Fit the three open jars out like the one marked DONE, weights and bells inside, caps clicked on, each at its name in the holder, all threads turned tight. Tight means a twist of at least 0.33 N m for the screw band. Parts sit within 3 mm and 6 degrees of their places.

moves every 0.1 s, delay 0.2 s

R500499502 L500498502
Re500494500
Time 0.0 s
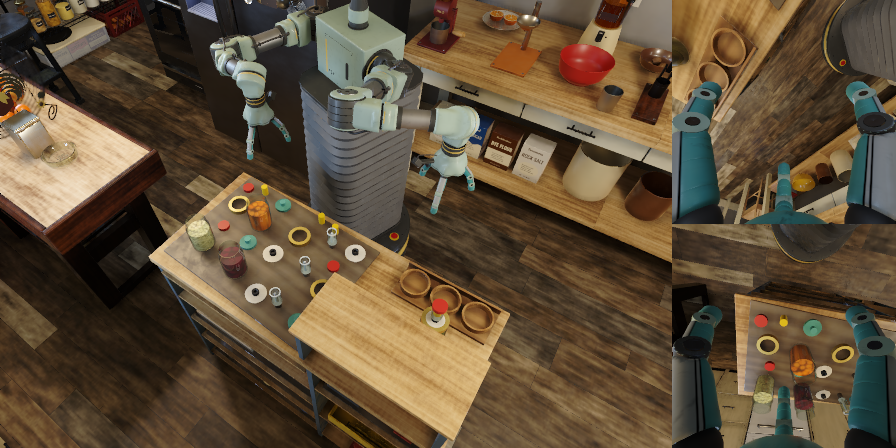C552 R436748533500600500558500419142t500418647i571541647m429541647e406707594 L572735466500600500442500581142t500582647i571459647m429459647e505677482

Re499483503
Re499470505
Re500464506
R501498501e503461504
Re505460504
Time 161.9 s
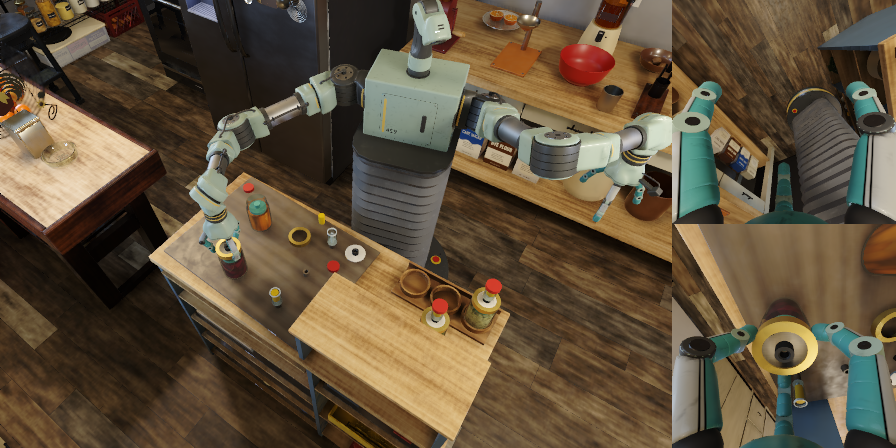C552 R416771441500600500599500513067t500459646i537521646m465521646e423720511 L683735456500600500443500418142t500582647i571459647m429459647e618671432

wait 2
R500499502500509500500
R500501502500526500500m534478484
R500502502500543500500
R501502502500553500500
R501502502500557500500
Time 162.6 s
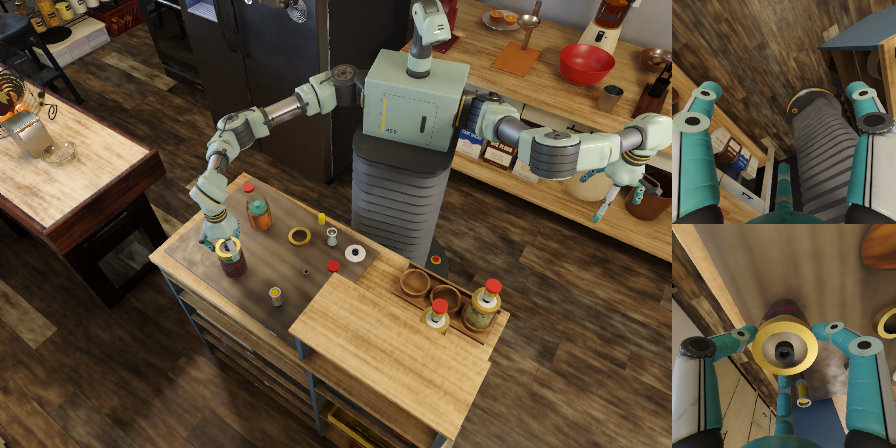C552 R416771441500600500600500504067t500459646i537520646m465521646e423719511 L683735455500600500443500418142t500582647i571459647m429459647e618671432

R501503502500558500500
R501503501500558500500
R501503501500558499500
R501502501500558499500
R501502502500558499500
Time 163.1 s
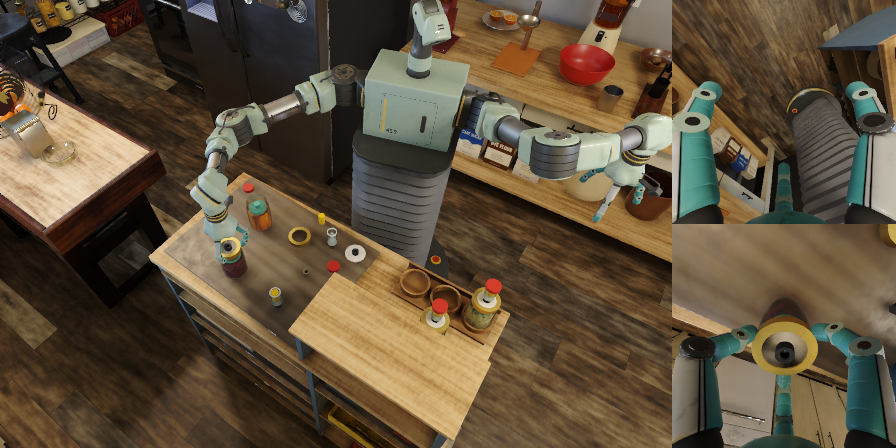C552 R416771441499600500573500432067t500459646i537520646m465521646e422716512 L683735456500600500443500418142t500582647i571459647m429459647e618671432

R501503501500558500500
R501503501500558500500
R502502501500559500500
R502502501500559499500
R501502501500559499500
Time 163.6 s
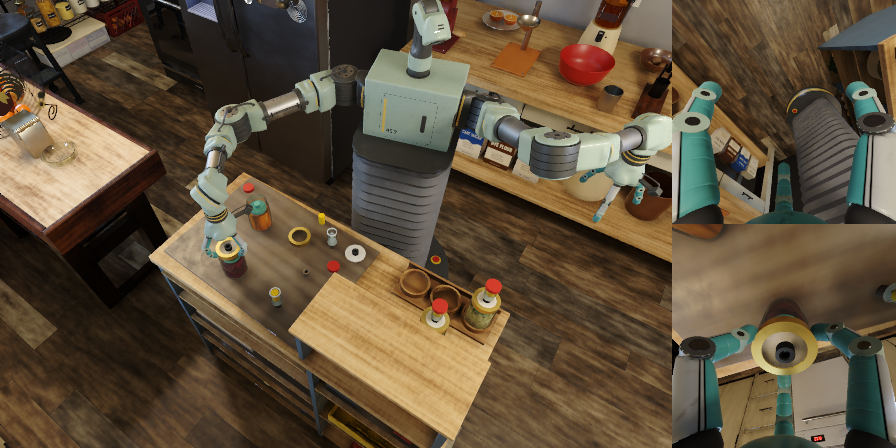C552 R416772441500600500499500400067t500459646i537520646m465521646e422713512 L683735456500600500443500418142t500582647i571459647m429459647e618671432

R501503501500558500500
R501502501500558500500
R501502500500558500500
R501502500500558500500
R501502500500558500500
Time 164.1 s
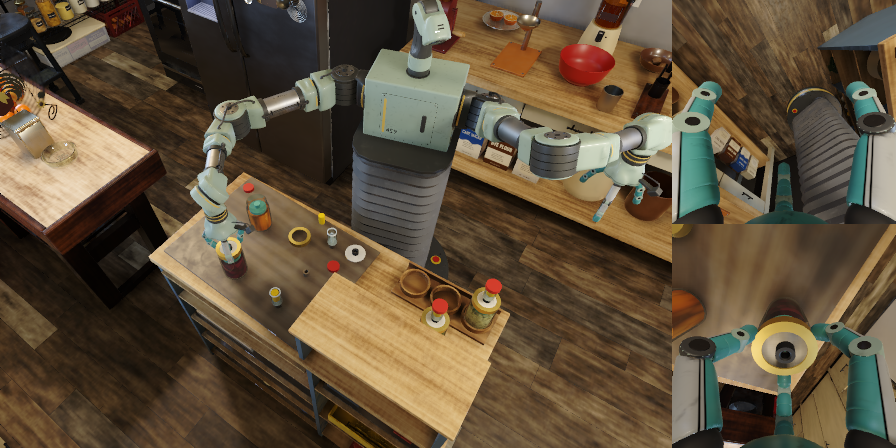C552 R416772442500600500425500433067t500459646i537521646m464521646e422709512 L683735456500600500443500418142t500582647i571459647m429459647e618671432

R501502500500558500500
R501502500499558500500
R501502500499558500500
R500502500500550500500
R500502500500533500500
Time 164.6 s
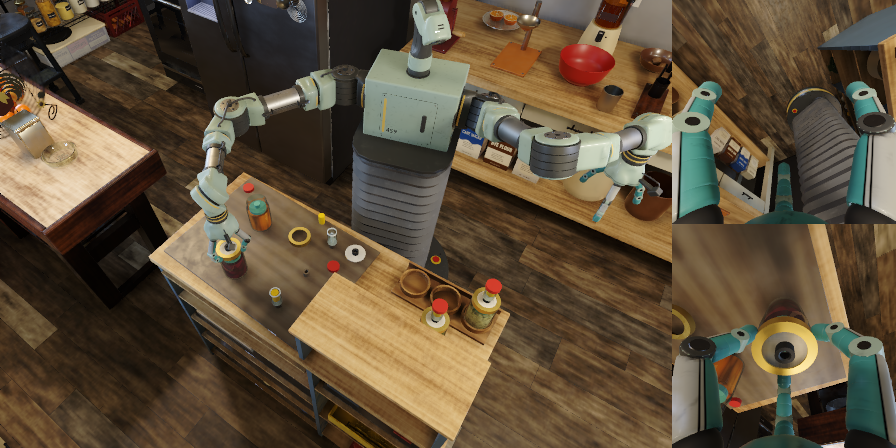C552 R417772441500600500401500510067t500459646i537521646m464521646e422706511 L683735456500600500443500418142t500582647i571459647m429459647e618671432

Rm534477484
hold
R500502501
hold
Rt500523493i470482489m528481488
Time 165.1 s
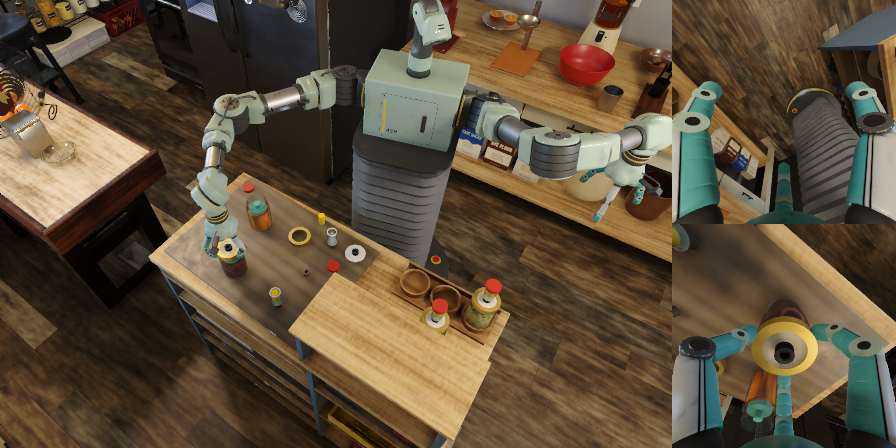C552 R417772441500600500415500553067t500459646i537521646m464521646e422704511 L683735456500600500443500418142t500582647i571459647m429459647e618671432

R500501501t500509498i488493497m511492497
R500500501t500499500i501500500m500500501
R500499501t500498500i502501500m499501500
R500498501t500497500i503501500m498501500
R500497501t500497500i503502500m497502500
R500496501500497500500t500491500i507504500m492505500
R500497501500480500500
R500497501500458500500t500495500m495503500
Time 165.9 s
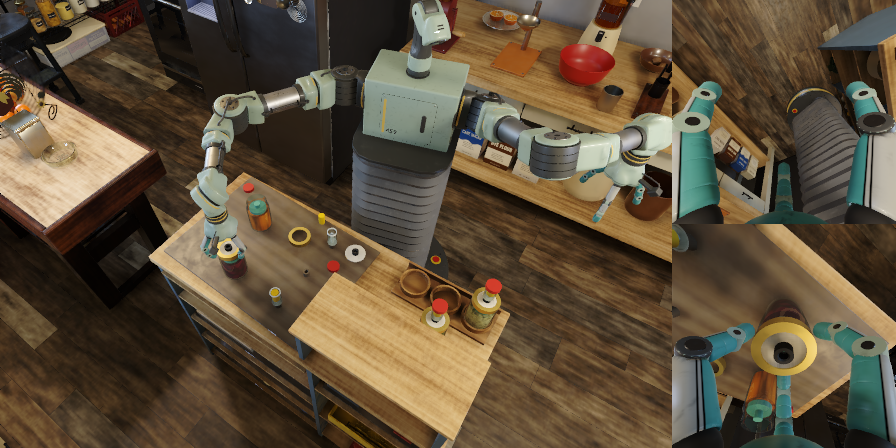C552 R416772441500600500415500553076t500454646i540523646m460523646e422704511 L683735455500600500443500418142t500582647i571459647m429459647e618671432

R500499501500440500500
R500499501500432500500t500500501
R501499501500430500500
R501498501500430500500
R501499501500430500500
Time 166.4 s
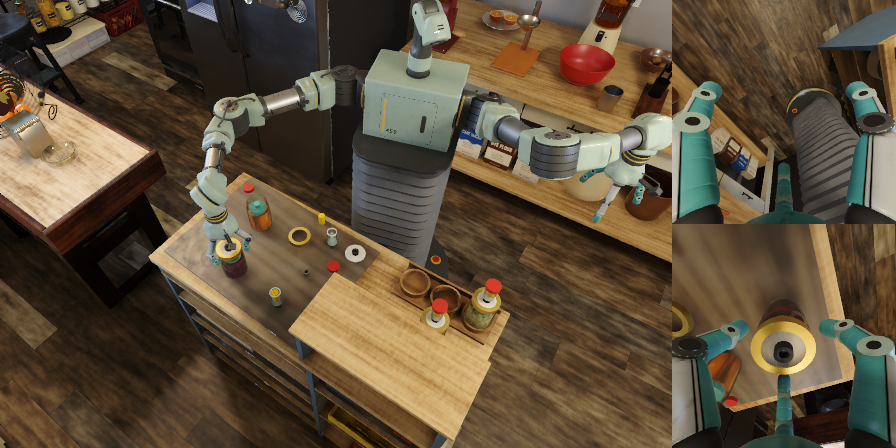C552 R416772441500600500401500488089t500447646i546526646m454526646e422706511 L683735455500600500443500418142t500582647i571459647m429459647e618671432

R500499501500430500500
R500499502500430500500
R500499502500429500500
R500498501500429500500
R501499501500430500500
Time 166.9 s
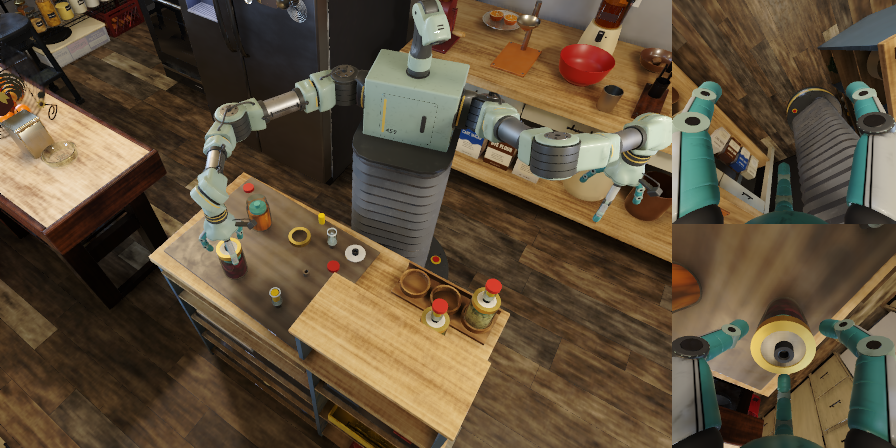C552 R416772441500600500457500410089t500447647i546526646m454526646e422711512 L683735455500600500443500418142t500582647i571459647m429459647e618671432

R501499501500430500500
R501499501500430500500
R500499501500430500500
R500498501500430500500
R500499501500430500500
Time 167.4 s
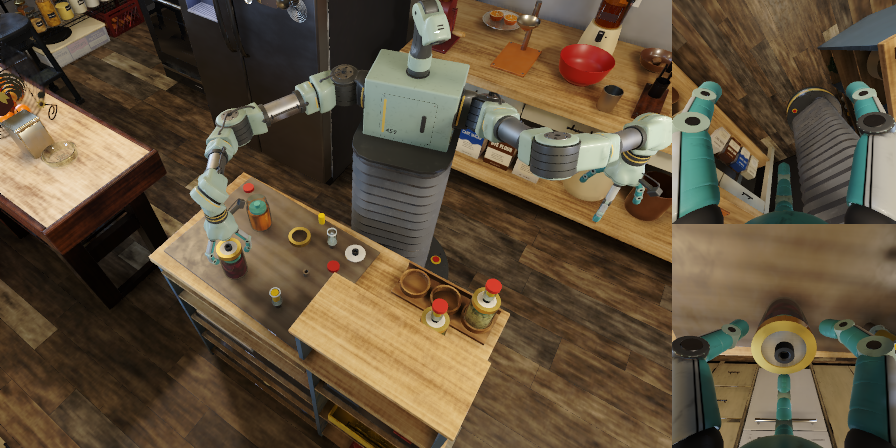C552 R416772441500600500554500416089t500447647i546526646m454526646e422716512 L683735455500600500443500418142t500582647i571459647m429459647e618671432

R501498501500429500500
R501499501500429500500
R501499501499429500500
R500499502499430500500
R500499502499430500500
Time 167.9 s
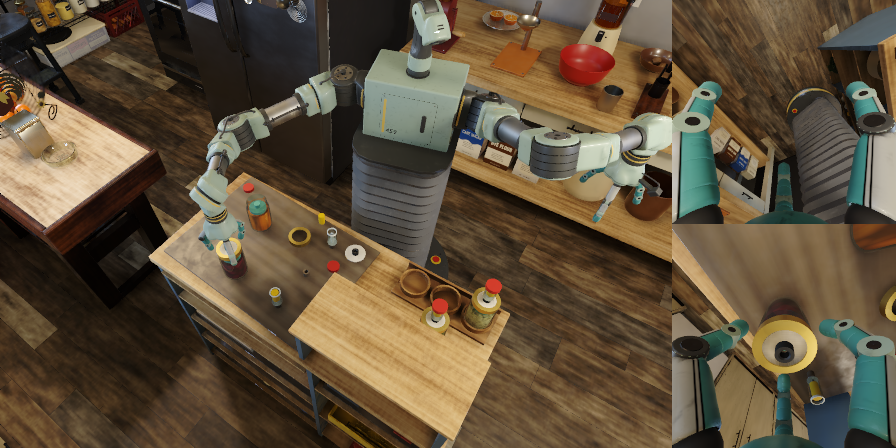C552 R417771441500600500600500502089t500447647i546526646m454526646e423720511 L683735455500600500443500418142t500582647i571459647m429459647e618671432

R500499502500430501500
R501499501500432501500
R501498501500450500500
R501498501500472500500
hold
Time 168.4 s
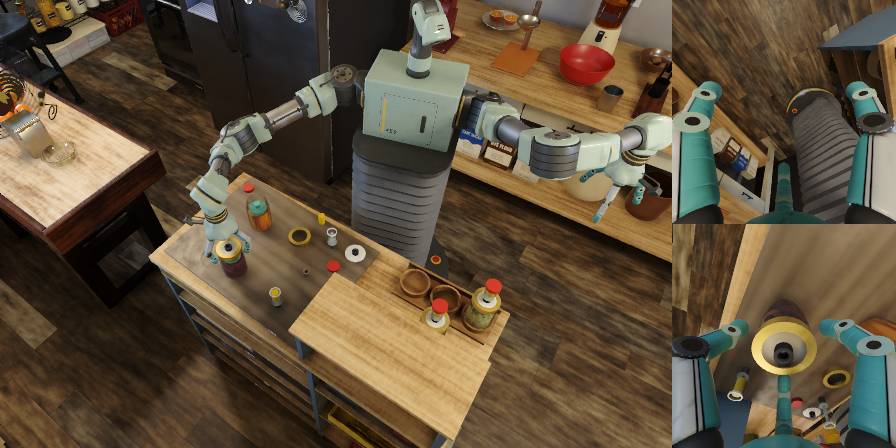C552 R416772441500600500552500585089t500447647i546526646m454526646e424725510 L683735455500600500443500418142t500582647i571459647m429459647e618671432

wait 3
R500499501
Rt500505500i495498501m505497501
hold
Rt500505500i495498500
Rt500505500i496498500m504498500
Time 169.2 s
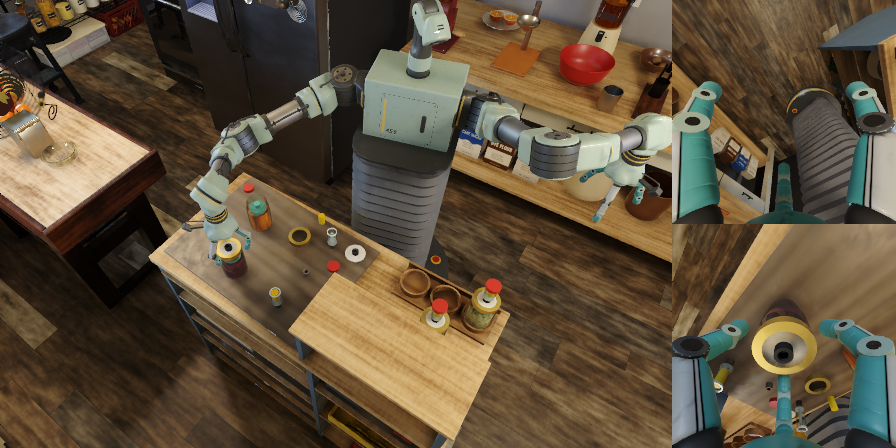C552 R416772441500600500539500592087t500448647i545526646m455526646e425726510 L683735455500600500443500418142t500582647i571459647m429459647e618671432

Rt500505500i496497500m504497500
Rt500505500i496497500m504497500
Rt500505500i496497500m505497500
Rt500505500i499500500m500500499
R500501501t500510498i488493497m513493497
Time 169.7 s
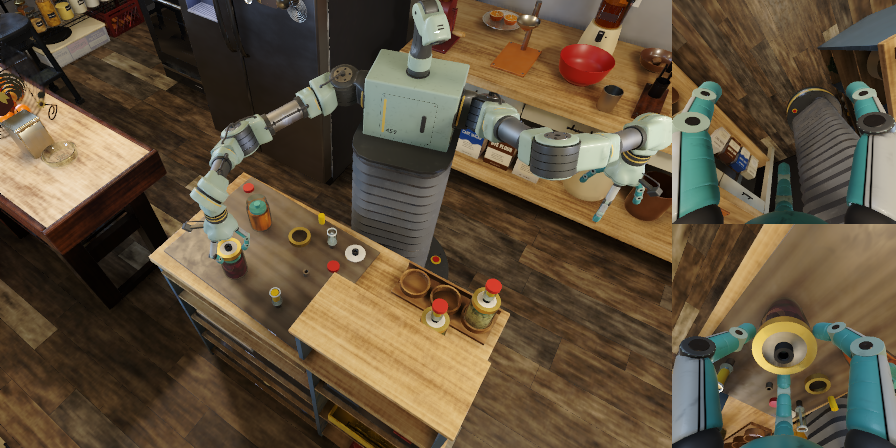C552 R416772441500600500539500592072t500457647i539522647m461522647e425726510 L683735455500600500443500418142t500582647i571459647m429459647e618671432

R500504501t500521494i473485491m527485491
R501506502t500530489i462478482m539478482
R501508502
R501509502
R500510502i463479484
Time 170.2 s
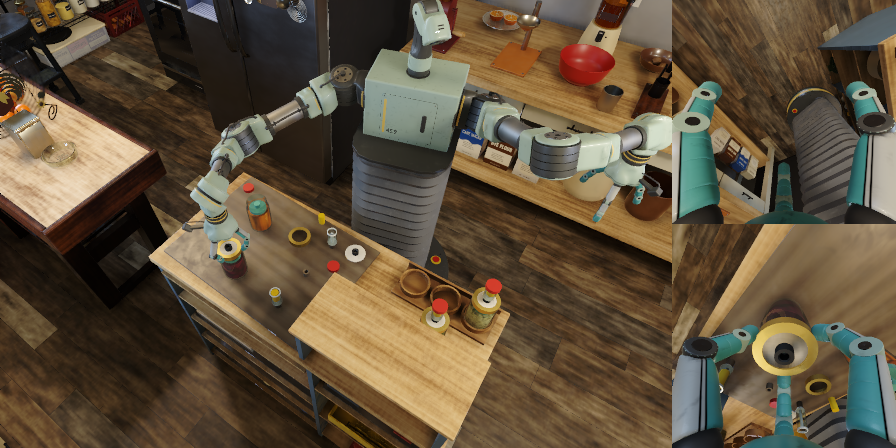C552 R416772441500600500539500592067t500460646i537521646m463521646e425726510 L683735456500600500443500418142t500582647i571459647m429459647e618671432

R500511502m537479484
R500512502
R500513502
hold
R500513502501508499500
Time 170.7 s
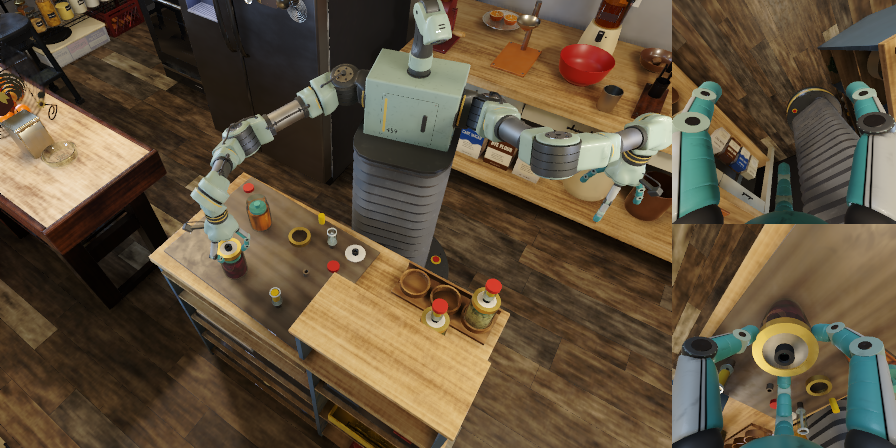C552 R416772441500600499539501592066t500460646i537521646m464521646e425727510 L683735456500600500443500418142t500582647i571459647m429459647e618671432

R500513502501525499500
R501513503501542499500
R501513503501553500500
R501513503501557500500
R501513502501558499500
R501512502500558499500
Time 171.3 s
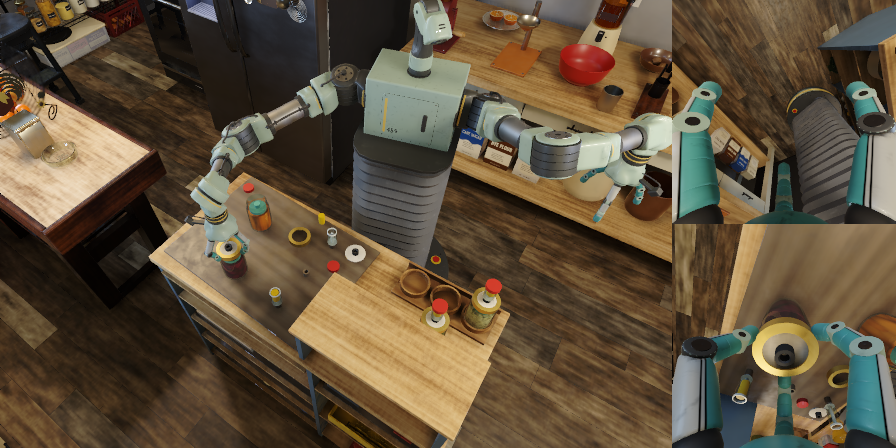C552 R416773441500600499570501572066t500460646i537520645m464522646e424725510 L683735456500600500443500418142t500582647i571459647m429459647e617671432

R501512502500558499500
R502512502500557499500
R502512502501557499500
R502513501501557499500
R502512501501558499500
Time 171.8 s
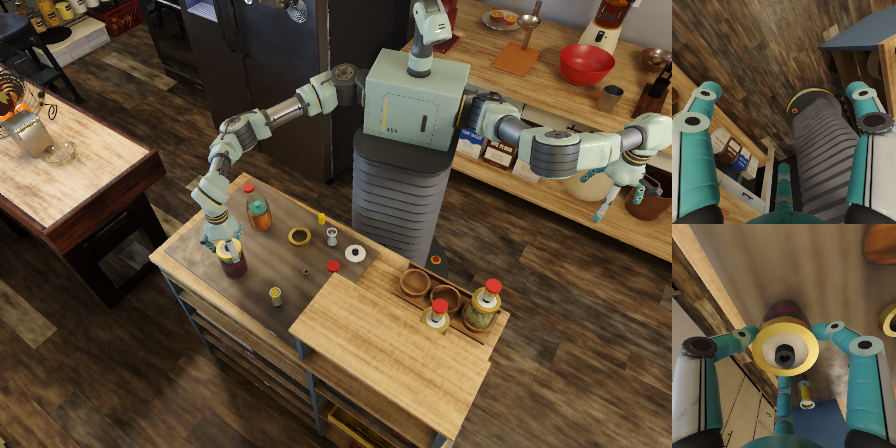C552 R416773441499600499600501497067t500460646i538520645m464521646e423722511 L683735456500600500443500418142t500582647i571459647m429459647e617671432

R502512501500558499500
R502512501500558499500
R501512501500552499500
R501513501500544499500
R501512501500535499500
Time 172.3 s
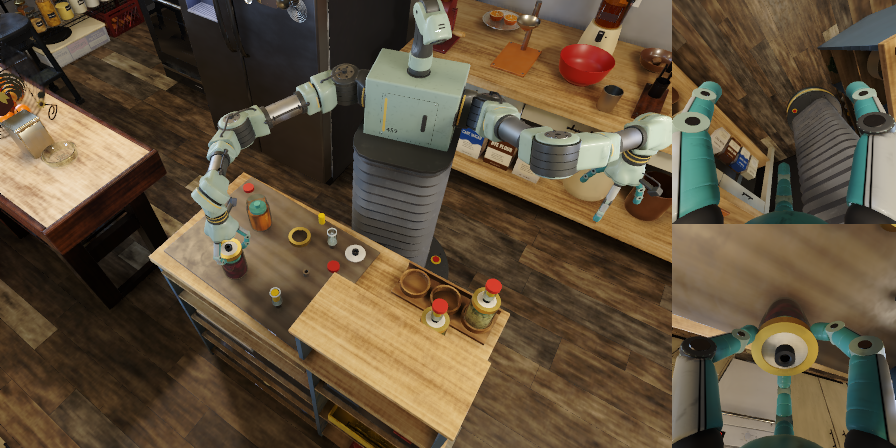C552 R417773441499600500566500425067t500459646i538519645m464521646e423719511 L683735456500600500443500418142t500582647i571459647m429459647e617671432

R501512501500528500500
R501513500501524500500
R501512500501521500500
R501512501500520499500
R501513501500519499500
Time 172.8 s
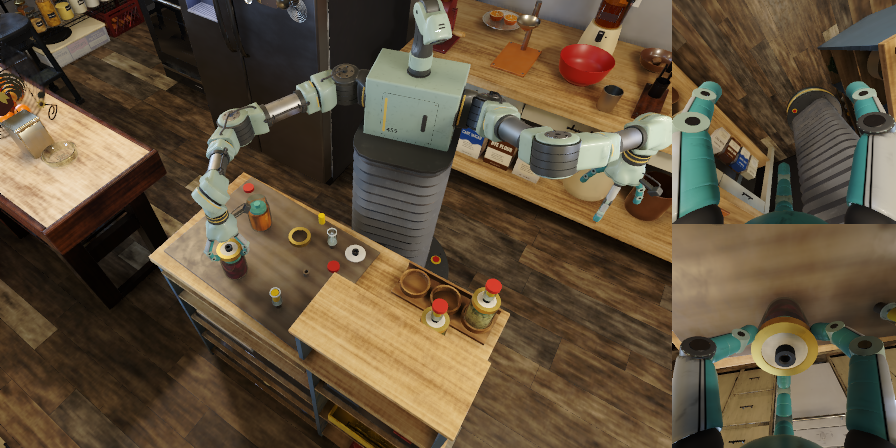C552 R417773441499600500521500402067t500459646i538519645m464521646e422717511 L683735456500600500443500418142t500582647i571459647m429459647e617671432

R501513501500518499500
R501512501500517500500
R501512501500514500500
R501512501500511500500
R500512501501508499500
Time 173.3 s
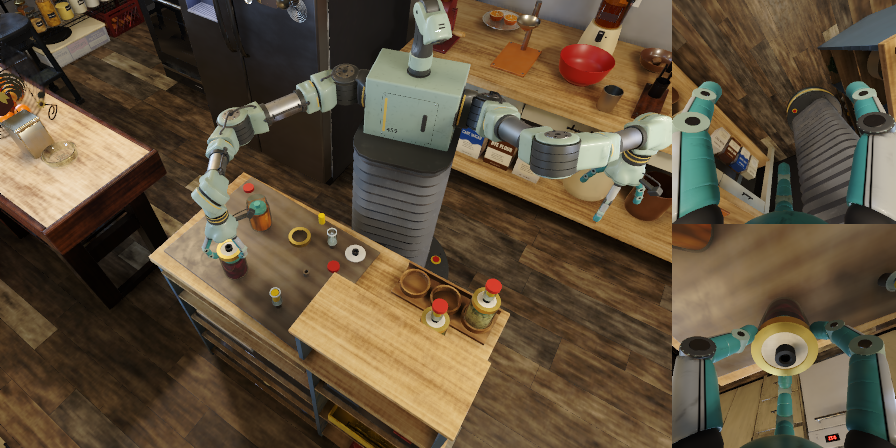C552 R417773441500600500495500400067t500459646i539518645m466522645e422716511 L683735456500600500443500418142t500582647i571459647m429459647e617671432

R500513501501507499500
R500513501501506500500
R500512501500506500500
R500512501500506500500
R499513501501506500500
